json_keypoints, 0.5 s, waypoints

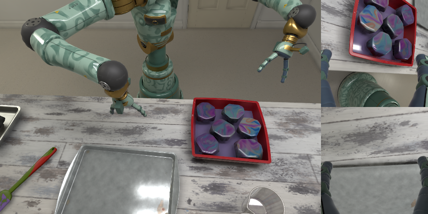R 314 -359 984, -7 7 -100, 74 68 0, 83, tips 0 -50 96, 0 49 97. L 522 34 1026, 20 -69 -70, -58 -66 48, 83, tips 0 50 96, 0 -49 97. Camera 644 -487 1463, -47 36 -80, 65 76 -5
{"right": {"points": [321.4, -368.1, 1103.7, 275.5, -394.3, 984.2, 351.5, -324.5, 984.3], "thumb": [0.0, -49.9, 95.9], "index": [0.0, 49.5, 96.5]}, "left": {"points": [498.0, 116.9, 1110.0, 492.1, 0.5, 1051.1, 552.4, 68.1, 1001.7], "thumb": [0.0, 49.7, 96.4], "index": [0.0, -49.2, 96.6]}}

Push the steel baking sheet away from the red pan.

{"done": true}
